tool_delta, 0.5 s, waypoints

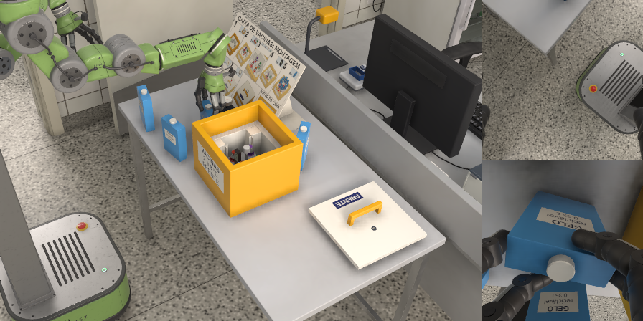R -92 1219 1557, -11 99 -5, 62 3 -78, 47, tips 19 -48 147, 18 15 145, -18 46 147, -18 -16 145. L -528 1127 1749, 37 92 -15, -35 -1 -93, 126, tips 18 74 147, 18 -74 147, -18 -74 147, -18 74 147. Base. Camera 1355, 1 68 73, 100 -1 0

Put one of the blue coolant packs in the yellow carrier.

R499500488500500500484t500514499i500490496m500482498r500509496 L500500500500500500500 B500500500
